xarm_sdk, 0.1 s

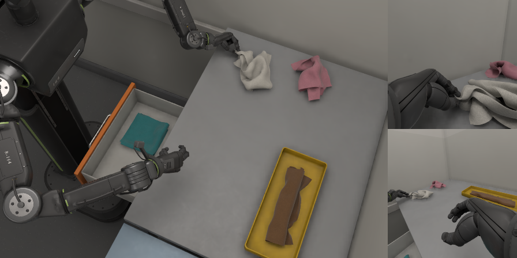R 514 -65 1002, -30 64 -71, 91 42 0, 30, tips 13 18 105, 20 61 105, 5 61 105, -8 34 55, -18 33 50. L 524 482 880, 73 5 -68, -23 -93 -30, 0, tips 11 -29 105, 21 -40 105, 6 -40 105, -9 -35 47, -18 -35 43. Base. Camera 806 -534 2172, -20 42 -88, 91 41 -1
right.set_servo_cartesian([514.2, -64.7, 1001.8, 179.9, -45.0, 115.2])
right.set_gripper_position(320)
right.move_thumb(12.8, 18.0, 104.5)
right.move_index(19.8, 60.7, 105.3)
right.move_middle(5.5, 61.1, 105.1)
right.move_ring(-8.1, 34.3, 55.4)
right.move_little(-18.0, 33.0, 49.9)
left.set_servo_cartesian([524.2, 482.0, 880.5, -156.2, -41.5, -30.1])
left.set_gripper_position(0)
left.move_thumb(11.4, -29.3, 105.3)
left.move_index(20.7, -40.0, 104.9)
left.move_middle(5.5, -40.0, 105.5)
left.move_ring(-8.7, -35.4, 47.4)
left.move_little(-18.3, -35.1, 43.1)
base.move(0.0, 0.0, 0.0)

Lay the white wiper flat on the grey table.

right.set_servo_cartesian([514.1, -64.7, 1001.8, 179.9, -45.0, 115.2])
right.set_gripper_position(318)
right.move_thumb(12.8, 18.2, 104.5)
right.move_index(19.4, 60.9, 104.9)
right.move_little(-17.8, 33.0, 50.0)
left.set_servo_cartesian([523.1, 479.2, 899.2, -158.4, -39.6, -30.9])
left.set_gripper_position(5)
left.move_thumb(13.5, -43.7, 100.8)
left.move_index(17.9, -33.5, 102.1)
left.move_middle(4.8, -35.2, 102.8)
left.move_ring(-9.0, -35.7, 47.1)
left.move_little(-17.9, -34.3, 43.7)
base.move(0.1, 0.0, 0.0)
